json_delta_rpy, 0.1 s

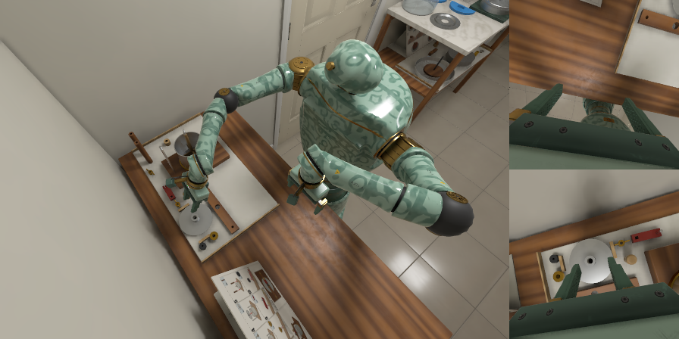R 694 -121 130, 42 -2 -91, -5 -100 0, 50. L 400 139 248, -1 0 -100, 1 -100 0, 110. Base. Camera 709 316 1004, -28 -40 -87, -80 61 -2

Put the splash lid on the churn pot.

{"right": {"position": {"x": 2.2, "y": 3.7, "z": -8.5}, "rotation": {"roll": 0.4, "pitch": -0.4, "yaw": 0.6}}}
